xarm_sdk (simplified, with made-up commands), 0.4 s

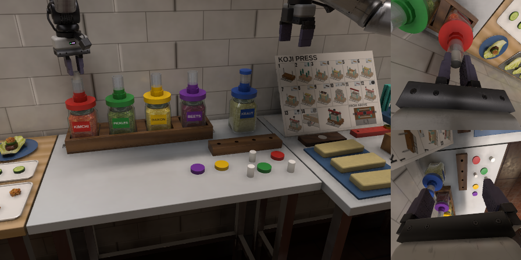R 160 -60 349, -1 1 -100, -98 17 1, 94. L 450 557 263, 1 0 -100, -9 100 0, 20. Base. Camera -560 677 515, 79 -43 -44, -47 -88 0
right.set_servo_cartesian([160.1, -60.3, 349.5, 179.6, 0.3, -100.0])
right.set_gripper_position(850)
left.set_servo_cartesian([449.6, 556.8, 263.1, -179.8, 0.7, -175.1])
left.set_gripper_position(182)
base.move(0.0, 0.0, 0.0)

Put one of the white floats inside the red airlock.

right.set_servo_cartesian([160.1, -60.5, 349.5, 179.7, 0.3, -100.0])
left.set_servo_cartesian([449.0, 556.2, 246.9, -179.9, 1.4, -175.1])
left.set_gripper_position(290)
base.move(0.0, -0.1, 0.0)
